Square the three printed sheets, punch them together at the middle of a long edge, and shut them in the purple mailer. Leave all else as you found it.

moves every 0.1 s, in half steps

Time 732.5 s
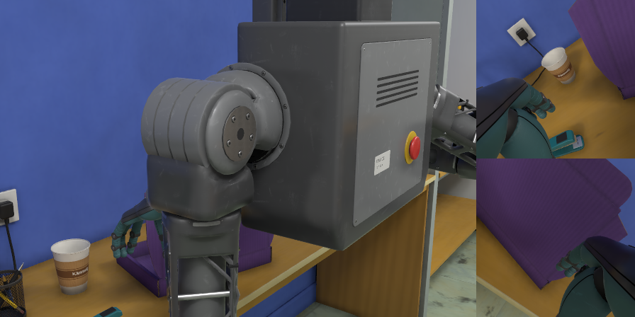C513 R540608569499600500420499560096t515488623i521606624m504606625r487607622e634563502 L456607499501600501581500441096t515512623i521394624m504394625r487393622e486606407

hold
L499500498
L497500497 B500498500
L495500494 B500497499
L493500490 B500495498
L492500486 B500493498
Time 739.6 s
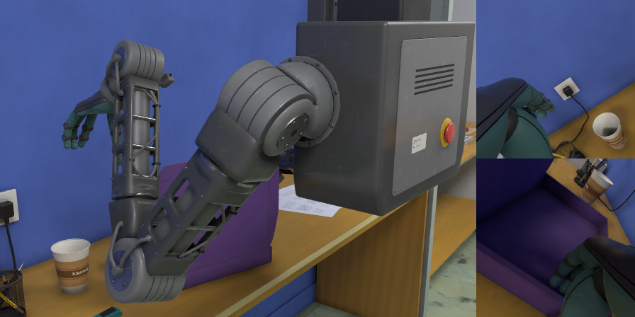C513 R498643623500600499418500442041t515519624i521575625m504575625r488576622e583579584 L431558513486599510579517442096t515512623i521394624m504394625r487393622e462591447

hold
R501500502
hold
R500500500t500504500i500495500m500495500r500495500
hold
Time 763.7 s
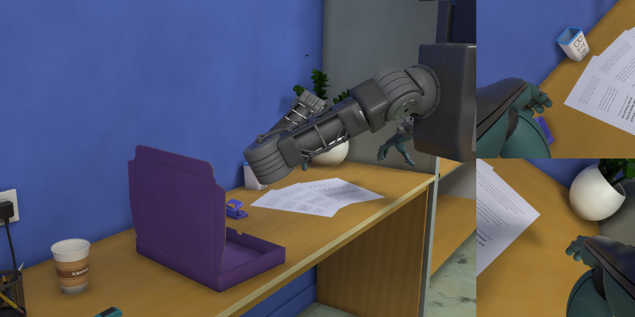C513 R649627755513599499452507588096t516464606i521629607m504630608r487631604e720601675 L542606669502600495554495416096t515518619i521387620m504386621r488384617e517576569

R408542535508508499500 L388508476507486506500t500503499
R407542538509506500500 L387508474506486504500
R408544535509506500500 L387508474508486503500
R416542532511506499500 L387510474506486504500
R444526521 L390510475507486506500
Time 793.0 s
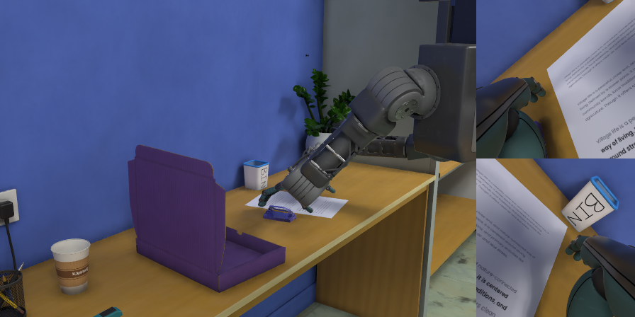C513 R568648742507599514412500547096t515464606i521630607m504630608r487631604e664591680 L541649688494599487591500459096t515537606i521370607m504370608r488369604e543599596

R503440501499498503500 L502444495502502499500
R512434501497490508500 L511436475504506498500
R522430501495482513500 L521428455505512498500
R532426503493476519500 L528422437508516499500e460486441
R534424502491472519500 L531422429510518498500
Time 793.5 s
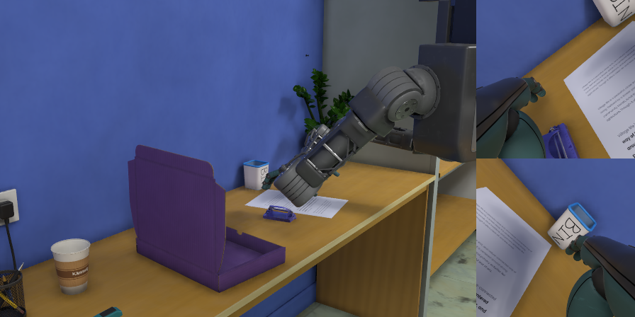C513 R571631743498599511408494538096t515464606i521630607m504630608r487631604e673592684 L545632681494600492588501452096t515537606i521370607m504370608r488369604e537597588

R533422505490470522500 L531422424510518498500
R531428506490472522500 L534420425510518498500
R522454505493482514500 L534418425510518498500
L532426430508518499500
R499498498 L519452454505512498500
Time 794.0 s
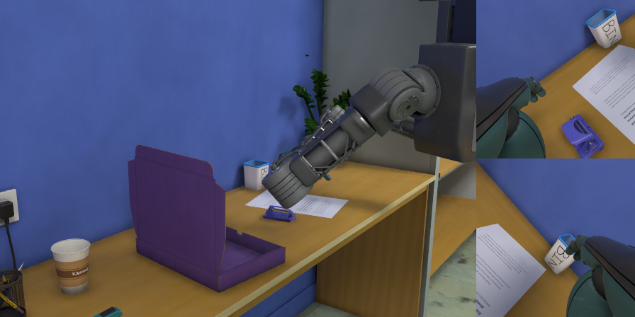C513 R577617743483598504404482521096t515464606i521630607m504630608r487631604e681591688 L553613663495600502579505439096t515537606i521370607m504370608r488369604e528592572

R497500499 L506480480
hold
hold
hold
hold
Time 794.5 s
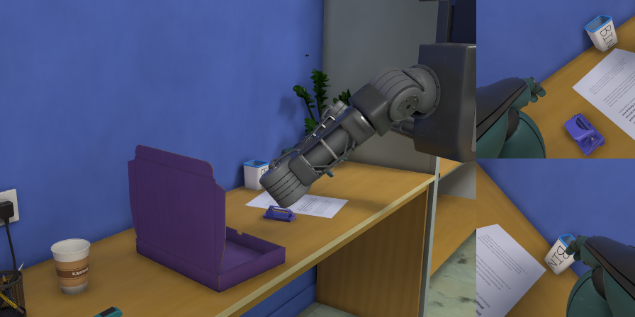C513 R577617743483598504404483521096t515464606i521630607m504630608r487631604e681591688 L554610660496600503578505438096t515537606i521370607m504370608r488369604e528591570

hold
R500502500 L501500502
hold
hold
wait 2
Lt518488507i501498498m500498500
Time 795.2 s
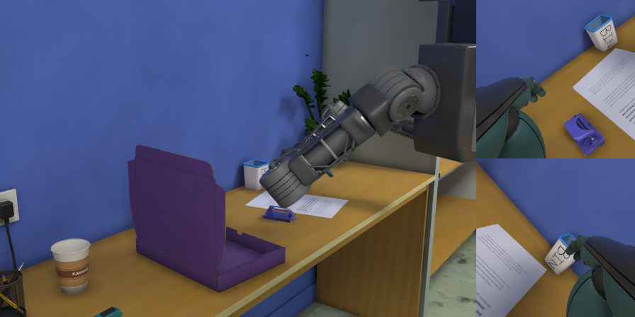C513 R577618743483598504404483521096t515464606i521630607m504630608r487631604e681591688 L554610660496600503578505438096t515537606i521370607m504370608r488369604e528591570

Lt547461510i503494496m500494501r499497500
Lt564428498i504490493m500484498r498495499
Lt549404475i505489491m500480493r496490496
Lt505401460i503493494m500488496r496492496
Lt478429467
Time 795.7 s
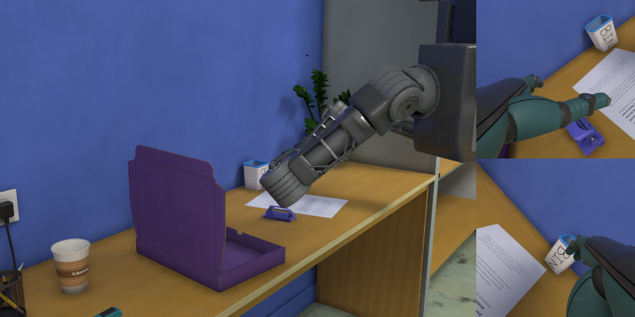C513 R577618743483598504404483521096t515464606i521630607m504630608r487631604e681591688 L554610660496600503578505438066t587434591i526358598m504348603r484359600e528591570

Lt475464484m500500501r498498499
Lt487493500i497511511m500506507
Lt492512511i491539527m499546522r500518514
Lt486527514i491571529m500591506r504571518
Lt475539508i495578516m502595466r507598484
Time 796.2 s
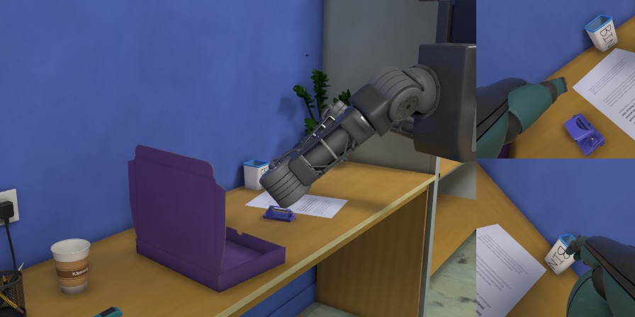C513 R577618743483598504404483521096t515464606i521630607m504630608r487631604e681591688 L554610660496600503578505438001t556412586i518394624m503399625r483383616e528591570

Lt467542495i500560500m503558453r507576454
Li500529496m502518468r504533454
Lt485517494
Li500504499m500501494r500501493
Rt500500501 Lt498502499i500502500m500500495r500499495
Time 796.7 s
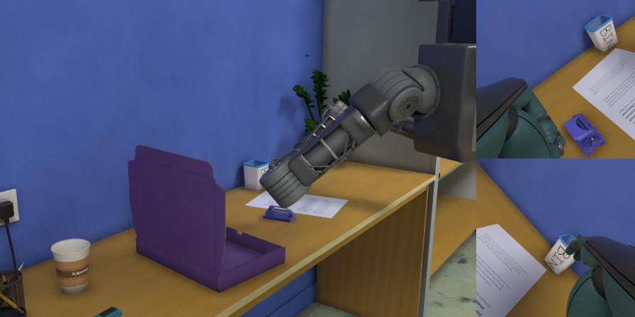C513 R577618743483598504404483521096t515464606i521630607m504630608r487631604e681591688 L554610660496600503578505438000t522454581i517452625m506457578r490461570e528591570

Rt516509507i501502499m500501500 Lt499501499
Rt548539510i502507496m500506501r499503500 Lt499501499r500500498
Rt564573497i504509494m500516498r498508498
Rt549598475i504510492m500521493r497509497
Rt503600460i503505495m500512496r496508496
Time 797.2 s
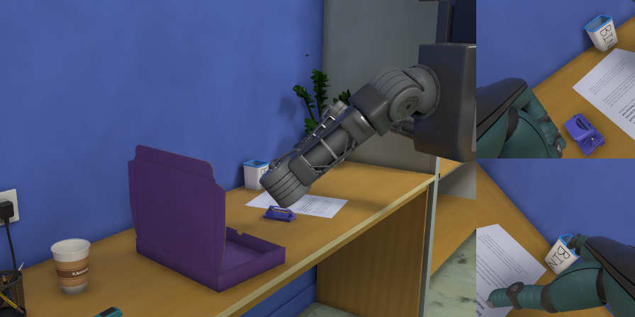C513 R577618743483598504404483521096t583531606i525639601m504647605r485639602e681591688 L554610660496600503578505438000t521456580i517454624m506457574r490460566e528591570

Rt476571468i502504497m500503499r497504498
Rt475537480m500501500r498502498
Rt488510497i497490510m500494506r499500500
Rt494488510i490461527m499458522r501477516
Rt487471515i491430529m500410508r504431518
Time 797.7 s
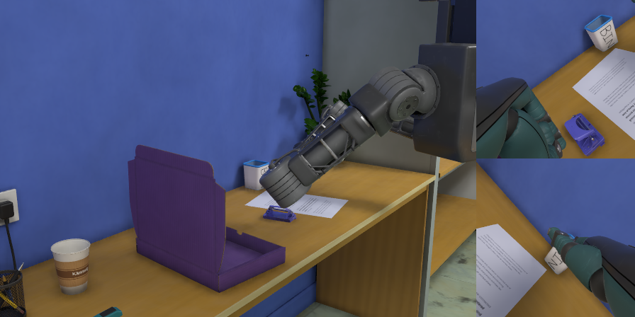C513 R577618743483598504404483521021t561599578i522630610m504639614r482638604e681591688 L554610660496600503578505438000t521456580i517454624m506457574r490460566e528591570

Rt474459509i495422515m502405470r507404484
Rt467457496i499442501m503439450r506426450
Rt476470493
Ri500491498
Rt494494498m500499496r501500494
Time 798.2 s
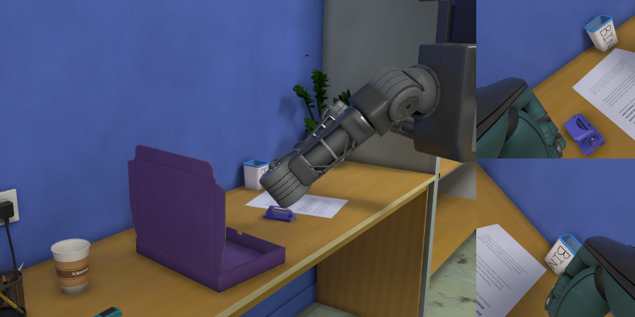C513 R577618743483598504404483521000t526548583i517551625m506544577r490540569e681591688 L554610660496600503578505438000t521456580i517454624m506457574r490460566e528591570

R501502493t497498498 L496502506e495494502
R514514463500500504500t498498499i500498499r500500499 L481514535504510505500
R525530429501500508500 L461526568510518507500
R536542406502498510500 L451534586512524508500
R536540400502498510500 L449534591514526507500
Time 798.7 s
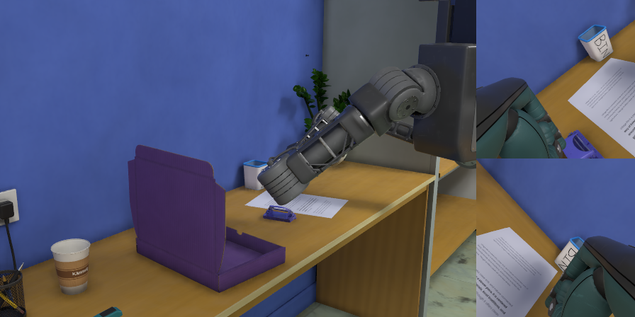C513 R581622732479598505405478521000t522544581i518546624m506543574r490540566e690599682 L548614672493599509571511431000t521456580i517454624m506457574r490460566e526590571

R534538405502498510500i500502501 L448534594515526509500
R532538406501500511500i500502501 L448534594515526509500e497494521
R534540405500498509500 L450534593515526509500
R536540405500498509500 L447534592512526508500
R533542413501498508500 L448534594514526507500
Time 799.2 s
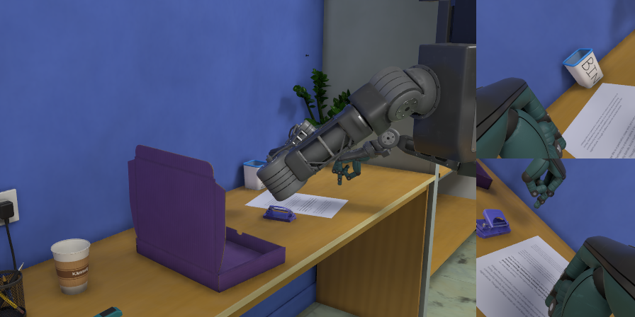C513 R588631711472596506406471519000t521544581i518547624m506543574r490540566e707609666 L536622693490597520556522420000t521456580i517454624m506457574r490460566e526589577

R530544421501500508500 L448534594515526509500
R520550443501500506500 L450536593515526509500
R511554466 L447534592515526509500e508490556
R504554489 L448534594514526507500e508484567
R501550497 L448534594514526507500e512478574
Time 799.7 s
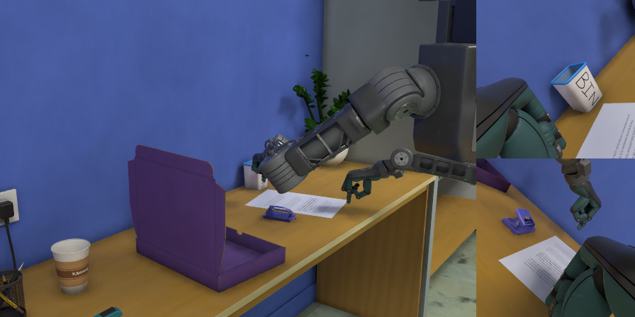C513 R593644696466594507408466519000t521544581i518547624m506543574r490540566e716612656 L522632719490593534533535412000t521456580i517454624m506457574r490460566e528587590

R500542500 L456538586512524508500e517476580
R500530500 L461542573512520508500
L471548548509512505500
L483552525505506502500
Ri499502501 L494554507
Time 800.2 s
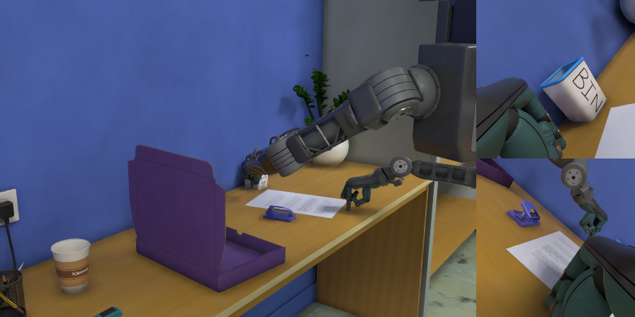C513 R593650696466594507408465519000t521544581i518546624m506543574r490540566e715613655 L514643734491590543519543412000t521456580i517454624m506457574r490460566e533582607

Ri499503501 L500548500
R503508501 L500536500501500502500
Ri499503501 L500526500
L500514500
Ri499503501
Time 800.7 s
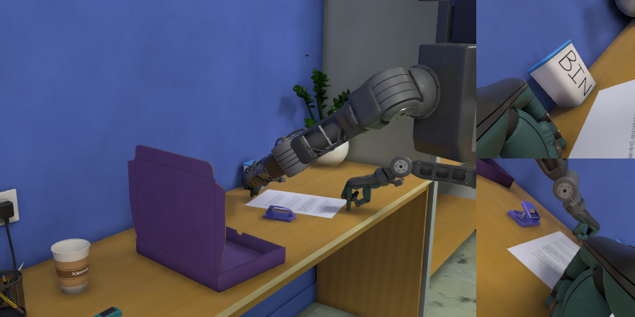C513 R593650696466594507408465519000t521544581i517547624m506543574r490540566e716613655 L514651735491590543518544412000t521456580i517454624m506457574r490460566e537584611

Li500498501
hold
Ri499504501
L500504500i499498501
L500510500
Ri499505502 L500512500
hold
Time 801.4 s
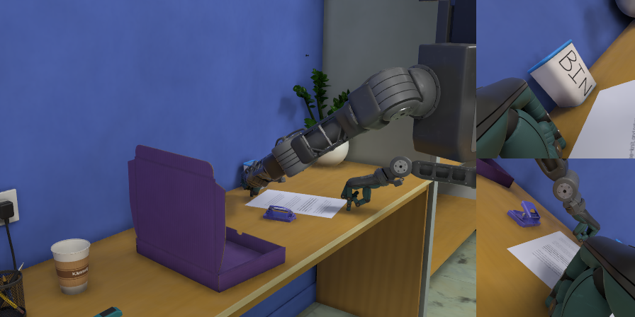C513 R593650696466594507408465519000t521544581i517546624m506543574r490540566e716613655 L514651735491590544518544412000t521456580i517454624m506457574r490460566e538584611

hold
Ri499504501 Li499496501
Ri499505501
Ri499505502
R501508502i498508502 L503508497i499495502
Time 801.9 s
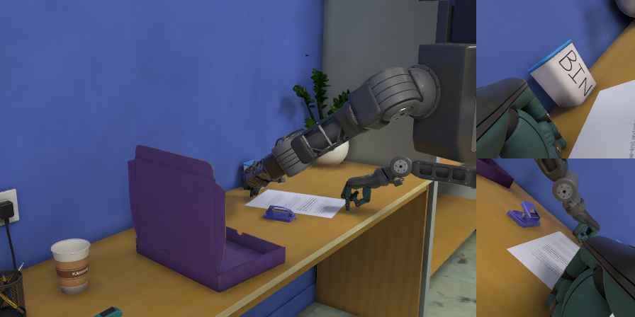C513 R593650696466594507408465519000t521544581i517548624m506543574r490540566e716613655 L514651735491590544518545412000t521456580i517454624m506457574r490460566e538584611

R497506503i499504502 L505506496
R492506506i498507502 L508506494
R485506507i499501501 L511508495
R482506508 L513508494i500498501
R482504508i500498499 L515506495i500498500
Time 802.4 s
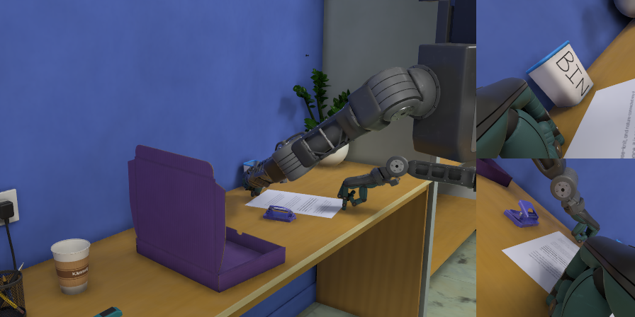C513 R590650697466594507408465519000t521544581i517548625m506543574r490540566e713613656 L516651734491590543518544412000t521456580i516447626m506457574r490460566e538586609

R484504509 L515506493
R483504510 L513506494i500502499
R482504508 L512506492i500502500
R482504508 L514506492i500502500
R484504507 L514506492i500503499
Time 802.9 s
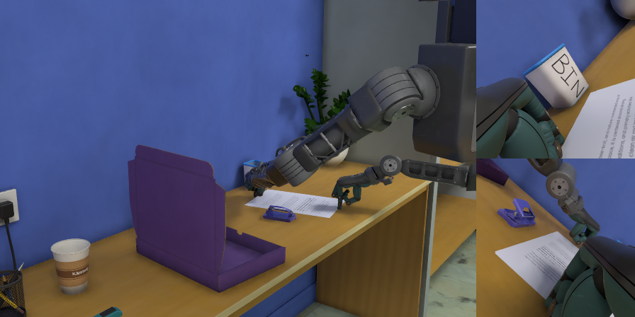C513 R586650700466594507408466519000t521543581i518545624m506543574r490540566e708613658 L518651733491590543518544412000t521456580i516447626m506457574r490460566e538589606

R485504507 L512506492
R495504502 L505506496i501505498
R505504498i499505502 L496506500
R515504493i499506502 L491506504
R516504491i499506502 L488506503
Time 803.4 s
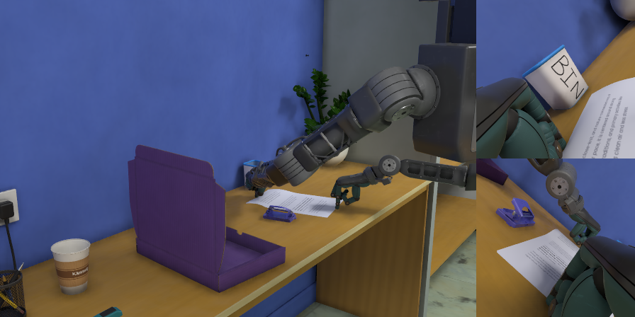C513 R586650700466594507408466519000t521544581i517551625m506543574r490540566e707613659 L518651733491589544518545412000t521456580i518455624m506457574r490460566e538589607

Ri499503501 Li500501500
R505504496
hold
Ri500499500 Li499498500
Ri500498499
R501500493 L492504493
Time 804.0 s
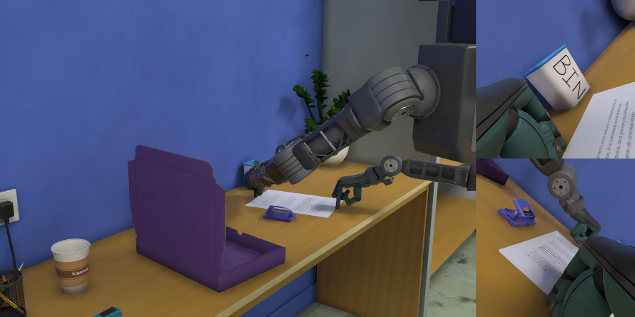C513 R586650700466594507408465519000t521544581i516554626m506543574r490540566e708613658 L517651734491589544518545412000t521456580i518454623m506457574r490460566e538588608

R501492482 L483498486i499496502
R495488465i500496499 L474492472i499495502
R481490449i501495499 L469492457
R472496443 L468496444i500502499
R468500440i500498499 L468500440
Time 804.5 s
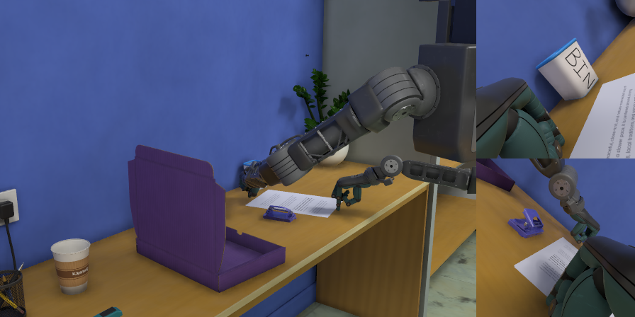C513 R584648691467594507408466519000t521544581i517548625m506543574r490540566e707615653 L511650726491590543518544412000t521456580i517449625m506457574r490460566e532587600

R476502452 L478502451
R486506474 L488506475i501503499
R495508494 L499510492
R499510503i500502501 L503510501
R497508503 L504508500i499499501
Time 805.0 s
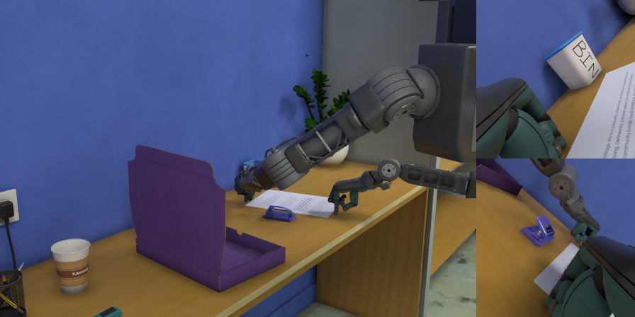C513 R580650684467594507408466519000t521543581i518545624m506543574r490540566e704617648 L508651719491590543518544412000t521456580i518454624m506457574r490460566e530587594

R495506502 L509510496
R493504503i499503501 L511510495i499499500
R493504503i499504501 L511508495
R494506505 L513508494i500501500
R495504504i499503501 L515508493
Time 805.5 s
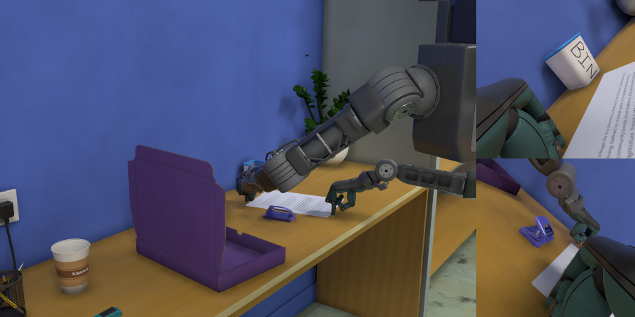C513 R578650685466594507408466519000t521544581i518545624m506543574r490540566e702617649 L510651718491590543518544412000t521456580i517450625m506457574r490460566e530589592

R497504503 L511508495
R498504501 Li500502499
Ri499504501 Li500503499
Ri499504501
Ri499504501 L505508498i501506498
Li500503499
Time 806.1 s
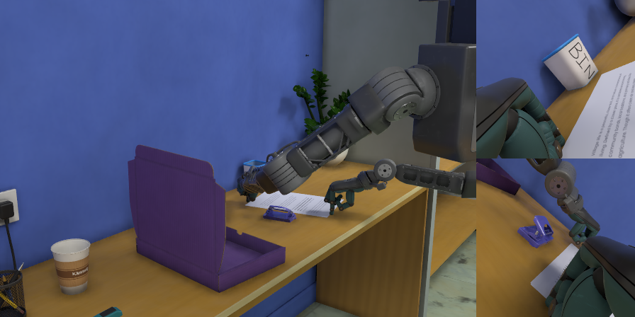C513 R577650686466594507408466519000t521544581i517547624m506543574r490540566e702616650 L510651718491589544518545412000t521456580i517450625m506457574r490460566e531590591

R500504500i499505502 L507508497i501504499
R498504501 L509508496
R496504502 L511508495i501505498
R496504502i499503501 L511506495i501506498
hold
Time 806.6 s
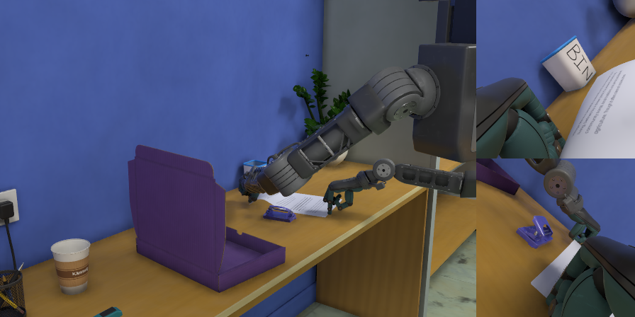C513 R577650686466594507408466519000t521544581i517549625m506543574r490540566e701616650 L512651718491589544518545412000t521456580i518454624m506457574r490460566e531591591

Ri499502501 L503508497i500502499
R505504498 L497508499
R509504496 L492508501
R513504494i500501500 L487508501
R514504492 L486508502
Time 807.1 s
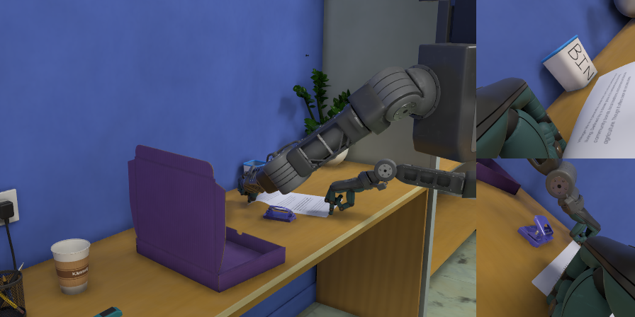C513 R578650686466594507408466519000t521544581i517550625m506543574r490540566e702616650 L511651719491590544518545412000t521457581i518456623m506457574r490460566e531589592

hold
L495508498
Li499498501
hold
Li499497501
Li499496501
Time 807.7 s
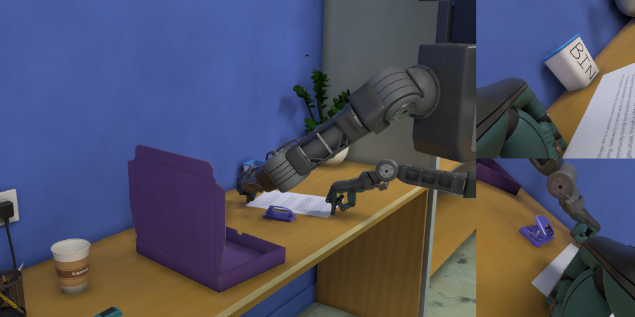C513 R579650685466594507408466519000t521544581i517548625m506543574r490540566e703617649 L510651719491590544518545412000t521457580i518455623m506457574r490460566e530589592

R504496498 L498502496
R504484498 L499490498
R500476500i499503501 L502478499i499496501
R495472502i499502501 L504472500
R492476506i500501500 L505476498i500498501
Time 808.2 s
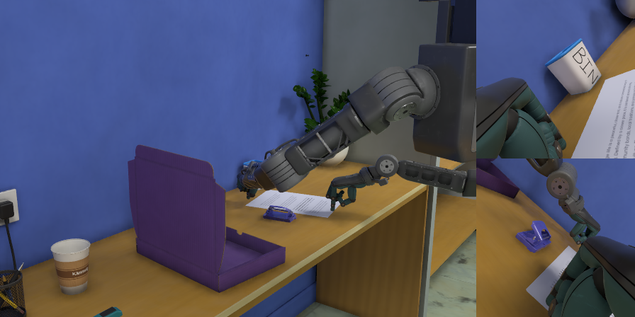C513 R578646685467594507408466519000t521544581i517549625m506543574r490540566e702616650 L510647718491590543518544412000t521457580i518454624m506457574r490460566e529588591

R490484507 L509486496
R485492507i500499500 L516494493
R482498508i500498500 L521498493
R482502508 L520500491
R484504507i500499500 L517502494
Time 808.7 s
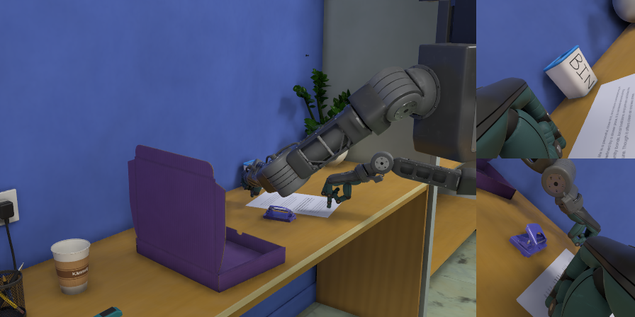C513 R575644687467594507408466519000t521544581i518546624m506543574r490540566e699616651 L514646717491590543518544412000t521456580i518453624m506457574r490460566e530590588

R487510506e493494519 L515510495
R492518506i500502501e500492524 L510518498
R495526504e504494518 L505526498
R498528501e502498505 L502528499
R498524490e501502493 L500524491
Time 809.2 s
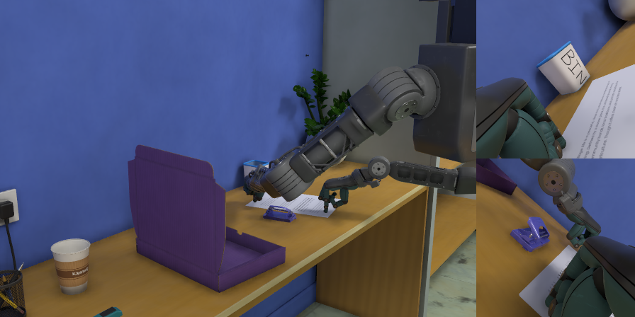C513 R573649688467594507408466519000t521544581i518547624m506543574r490540566e698615655 L516650716491590543518544412000t521456580i518453624m506457574r490460566e532593587

R498514477e501506482 L502514479
R499506465e505506482 L501510469
R500506456e507504492 L500508462497500499500i500501500
R499506465i499501500e507500501 L502508466i500502499
R498506481 L503508479
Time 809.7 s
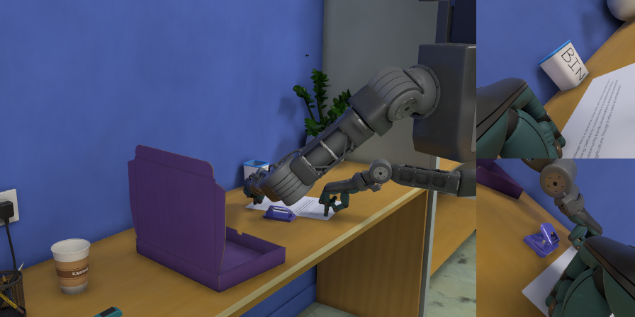C513 R572650681466594507408466519000t521544581i517547624m506543574r490540566e699616653 L516651710491590543518544412000t521456580i517451625m506457574r490460566e531594582

R498506495 L506508489
R497506497 L507508492i500501500
R497506499 L507508492i500501500
Ri499503501 Li499500500
R501506497 Li500502499
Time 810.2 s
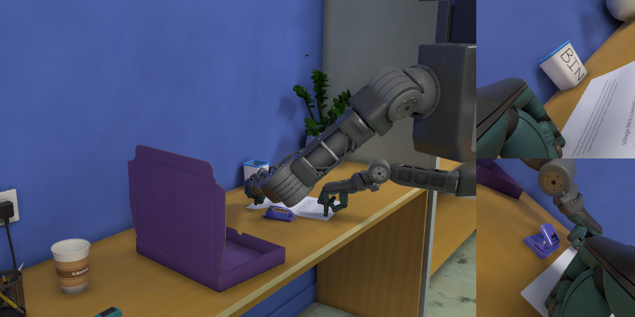C513 R571650681466594507408466519000t521543581i518545623m506543574r490540566e698615653 L517651709491590543518544412000t521456580i517450625m506457574r490460566e532594580

hold
Ri499504501
hold
L506508495
Ri499505502 L509508491i500504499
Ri498508502 L513508490
